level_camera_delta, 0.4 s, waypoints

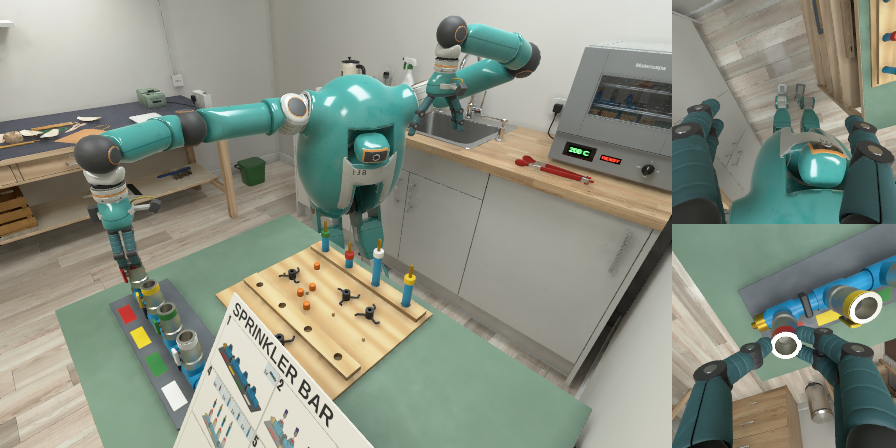R -437 488 623, -1 100 -3, 40 -2 -92, 22, tips 0 -20 145, 12 19 146, -12 19 146. L 281 304 984, 0 100 0, -94 0 -35, 126, tips 0 75 145, 12 -74 147, -12 -74 147. Base. Camera 635, 1 53 84, 100 -2 0

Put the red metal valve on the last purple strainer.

R500505501500500500486t500514495i500489497m500487496 L499500500 B500500500
